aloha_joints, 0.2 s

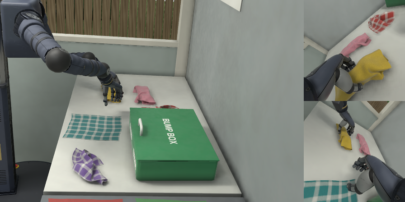R joints 66 69 -95 117 69 -33 1, 441 -221 83, 0 0 -100, 63 78 0, 52, tips 15 13 124, 21 80 126, 4 80 125, -13 81 121, -27 83 109. L joints 16 19 -48 110 -8 -75 50, 489 56 32, 13 -1 -99, -99 6 -14, 49, tips 15 -9 124, 21 -74 126, 4 -72 126, -13 -68 121, -27 -67 109. Torso joints 748. Base. Camera 187 -1924 832, 25 89 -39, 97 -23 8
[0.285, 0.332, -0.844, 1.913, -0.141, -1.313, 0.865, 0.51, 0.015, -0.009, 0.124, 0.021, -0.074, 0.126, 0.004, -0.072, 0.126, -0.013, -0.068, 0.121, -0.027, -0.067, 0.109, 1.156, 1.208, -1.662, 2.037, 1.200, -0.570, 0.019, 0.54, 0.015, 0.013, 0.124, 0.021, 0.080, 0.126, 0.004, 0.080, 0.125, -0.013, 0.081, 0.121, -0.027, 0.083, 0.109, 0.748, 0.000, 0.000, 0.000]

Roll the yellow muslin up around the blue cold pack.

[0.330, 0.306, -0.819, 1.877, -0.027, -1.393, 0.813, 0.35, 0.017, -0.036, 0.120, 0.021, -0.059, 0.123, 0.005, -0.064, 0.124, -0.012, -0.067, 0.121, -0.027, -0.068, 0.109, 1.156, 1.209, -1.663, 2.037, 1.201, -0.569, 0.019, 0.54, 0.015, 0.013, 0.124, 0.021, 0.080, 0.126, 0.004, 0.080, 0.125, -0.013, 0.081, 0.121, -0.027, 0.083, 0.109, 0.748, 0.000, 0.000, 0.000]
